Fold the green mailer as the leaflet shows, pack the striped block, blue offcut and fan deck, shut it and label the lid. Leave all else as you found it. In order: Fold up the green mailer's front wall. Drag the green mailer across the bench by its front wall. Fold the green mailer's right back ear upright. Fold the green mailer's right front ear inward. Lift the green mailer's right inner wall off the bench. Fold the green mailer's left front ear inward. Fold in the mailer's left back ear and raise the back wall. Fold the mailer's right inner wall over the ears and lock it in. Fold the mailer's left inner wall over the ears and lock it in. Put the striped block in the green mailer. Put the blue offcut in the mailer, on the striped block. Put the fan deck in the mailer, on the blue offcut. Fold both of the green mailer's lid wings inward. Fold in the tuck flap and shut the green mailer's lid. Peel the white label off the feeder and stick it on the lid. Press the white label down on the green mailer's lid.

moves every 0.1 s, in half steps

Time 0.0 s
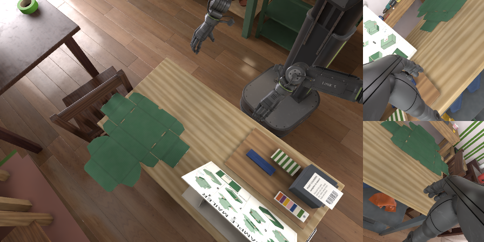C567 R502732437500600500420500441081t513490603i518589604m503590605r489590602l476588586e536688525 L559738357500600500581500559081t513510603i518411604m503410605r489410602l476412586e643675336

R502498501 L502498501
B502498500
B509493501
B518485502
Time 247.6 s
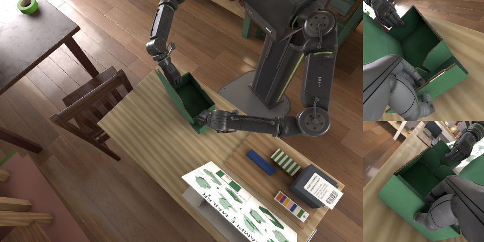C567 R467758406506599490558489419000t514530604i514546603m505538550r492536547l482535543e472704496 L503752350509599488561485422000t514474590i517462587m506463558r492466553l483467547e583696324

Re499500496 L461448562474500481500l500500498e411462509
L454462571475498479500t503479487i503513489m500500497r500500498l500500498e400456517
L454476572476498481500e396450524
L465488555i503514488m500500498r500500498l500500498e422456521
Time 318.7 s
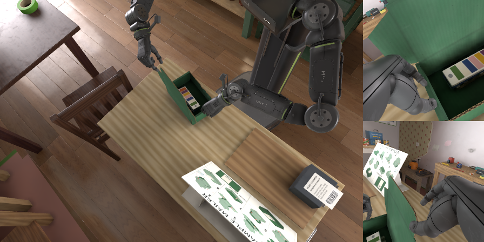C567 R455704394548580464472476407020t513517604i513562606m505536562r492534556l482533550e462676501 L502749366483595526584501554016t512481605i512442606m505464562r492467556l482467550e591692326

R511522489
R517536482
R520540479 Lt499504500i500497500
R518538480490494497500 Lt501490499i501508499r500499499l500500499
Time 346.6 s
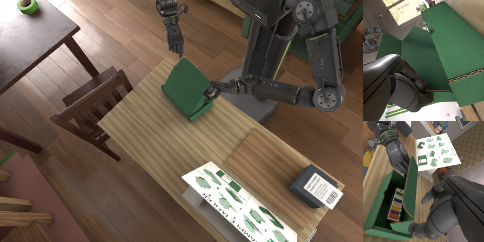C567 R474715416490598482534487407025t513514604i513565605m506537562r491534555l482533550e451676519 L499742374426526438567522429000t512472604i515462604m505462552r491464547l482465543e610709354

R562498440507504489500e477528407
R567496435508502494500e478524395
R567496435507502496500e487524387
R550498453
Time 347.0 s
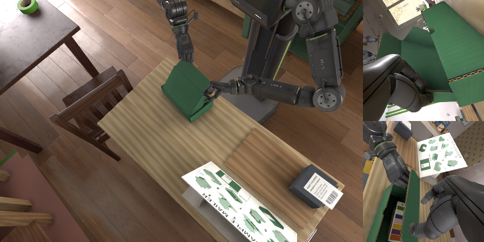C567 R485715406494599488532490406025t513514604i513565605m506537562r491534555l482533550e448680502 L499742374426526438567522429000t512472604i515462604m505462552r491464547l482465543e610709354

R527498476
R510498494500500500500
Li503514492
hold
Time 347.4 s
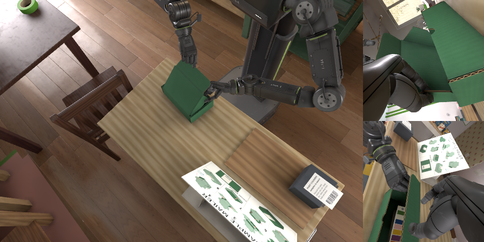C567 R487715404494599488532490406025t513514604i513565605m506537562r491534555l482533550e447682496 L499742374426526438567522429000t512472604i515463603m505462552r491464547l482465543e610709354

R504502501
R511512505502502501500
R518524509502504501500
R518530509502506501500
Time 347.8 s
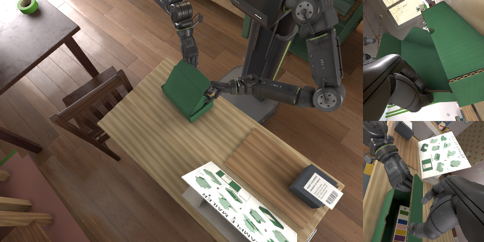C567 R489717404494599489531491405025t513514604i513565605m506537562r491534555l482533550e448683496 L499742374426526438567522429000t512472604i515463603m505462552r491464547l482465543e610709354

R514530508
R505524503
R500518500
R498514499498500501500
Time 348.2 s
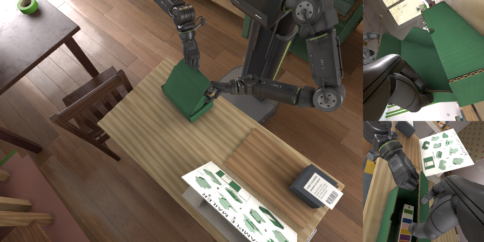C567 R490721405494599489529492405025t513514604i513565605m506537562r491534555l482533550e448686496 L499742374426526438567522429000t512472604i515463603m505462552r491464547l482465543e610709354

R500512500
R501512502494500498500
R503512503494498498500i500499500
R503508505494498498500
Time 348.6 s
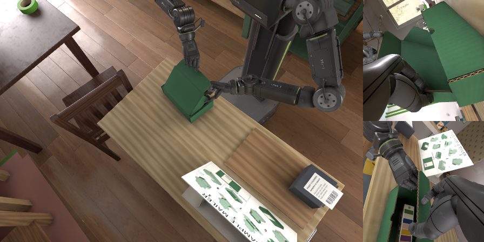C567 R490723405494599486530489405025t513514604i513565605m506537562r491534555l482533550e449687498 L499742374426526438567522429000t512472604i515463603m505462552r491464547l482465543e610709354

hold
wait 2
Lt501490497i502510495
L503498503t501497499i501504498
L505498503t500501500i500499500
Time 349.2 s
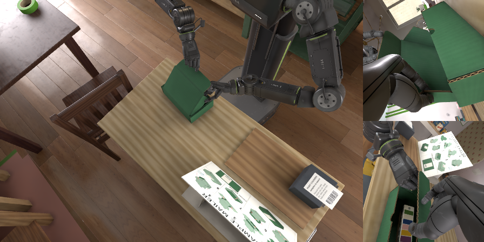C567 R490723405494599485530487405025t513514604i512565605m506537562r491534555l482533550e449687499 L499742374426526438567522429000t512473604i515462603m505462552r491464547l482465543e610709354

L511496507t500501500i500499500
L521494516t500501500i499498500
Ri500498500 L532490527t500502500i499498500
L539486533t500505500i499492500m500500502r500501501l500500501
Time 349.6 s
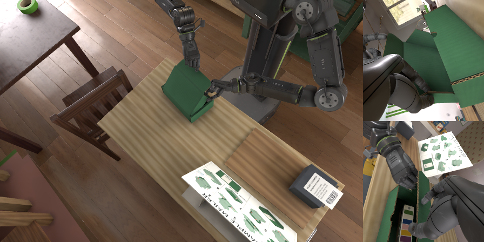C567 R490723405494599485530487405025t513514604i512565605m506537562r491534555l482533550e449687499 L502742376426526438567522429001t511475604i515460604m505462552r491464547l482465543e612709354

L539484531t501510500i499483501r500502503l501502502
L534482513502498492500t501507500i498484501m500501506r500501505l500502504
L530480489507498483500t501503500i499489501m500503505r500501504l500501503
Ri501498500 L533476461514496464500t500499501i499495501m500501505
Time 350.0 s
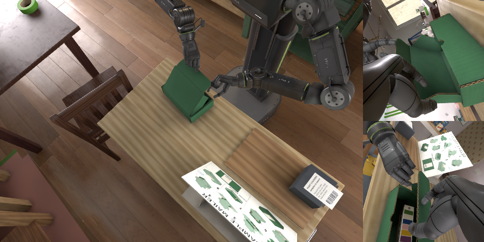C567 R490723405494599485530487405025t513514604i512565605m506537562r491534555l482533550e449687499 L508739379427530438568520430017t512483604i513443605m505464558r491466551l482467546e616706353

L539472438522492450500m500500504r500500502l501500501
L549470418529488437500t500499500l501500501
L553470409535484433500r500500502l500500501e516364446
L543476431529486446500m500500501r500500502l500500501
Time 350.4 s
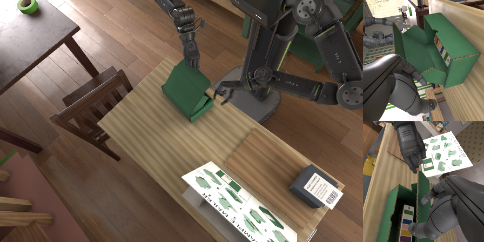C567 R490723405494599485530487405024t513514604i513564605m506537562r491534555l482533550e449687499 L515735366446560441577506436017t512481604i513441605m505464561r491466553l482467548e620687344

L526484464l500500501
Ri500499500 L511494490l501500501
R501500502 Lr500500501l501500501
Ll500500501
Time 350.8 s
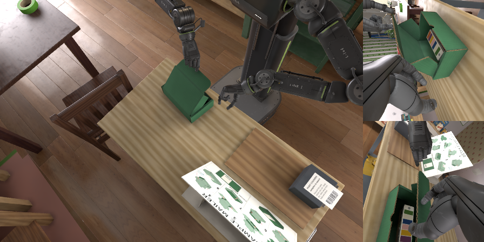C567 R490723405494599485530488405024t513514604i513564605m506537562r491534555l482533550e449687499 L519734361457571444579500439017t512481604i513441605m505464562r491466555l482467549e621680342

Ll500500501
hold
hold
L499500502
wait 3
L478498482517502482500t500504500i500495500
L454496463536502464500t500510500i500490500e434470468
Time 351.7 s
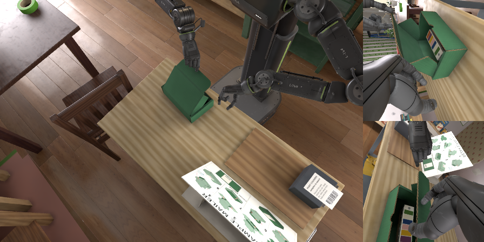C567 R490723405494599485530488405024t513514604i513564605m506537562r491534555l482533550e449687499 L518734361458573445579500439018t512482604i513440605m505464562r491466556l482467550e619679342

L432490445550504451500t500515500i500485500
Ri500500499 L421488438556502447500t500517500i500483500
L416486436556500445500t500518500i500483499
L417486440551498447500t500515499i500486498
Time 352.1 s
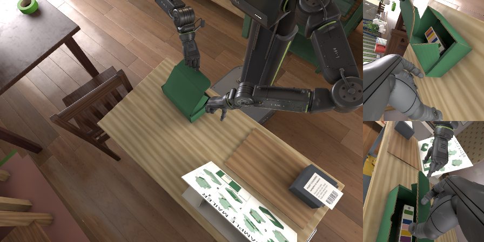C567 R490724405494599485530488405024t513514604i513564605m506537562r491534555l482533550e449687499 L507735350484594471578494438047t512501605i512419606m505464562r491466556l482467550e601673335

L421486446543498454500
Ri500500501 L428490452528498464500
L427496462515494473500
L412508489501486482500
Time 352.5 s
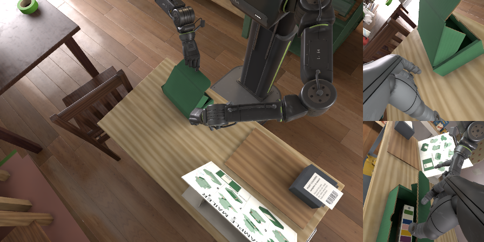C567 R490723405494599485530488405024t513514604i513564605m506537562r491534555l482533550e449687499 L494733342508599491576488437060t512510603i512411604m505464562r491466556l482467550e579674335

L390520522492478485500
L374534561485468488500e360502545
L375540589483462487500e360500558
Ri500501500 L401536598478462482500e373492563
